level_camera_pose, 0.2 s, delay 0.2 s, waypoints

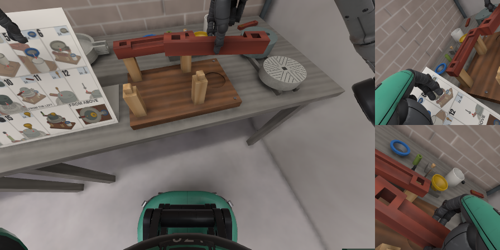R 72 180 342, 0 100 1, -6 -1 100, 37, tips 16 20 124, 25 73 125, 7 73 125, -10 43 56, -22 42 51. L -329 128 223, 10 97 23, -41 26 -88, 50, tips 15 -14 124, 24 -79 126, 6 -79 126, -10 -40 66, -21 -39 59. Base. Head 0 42. Camera 384, 0 88 48, 100 0 0
R518545335500600501494499600037t500500500i500500500m500500500r500500500l500500500 L418532306510597523459526412050t500500500i500500500m500500500r500500500l500500500 B500500500 E500500

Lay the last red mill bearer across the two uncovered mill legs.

R495547323500600500480500598023t504543483i497477493m498478492r500499500l501499501 L418532306511597524460526412050m500501500 E501500
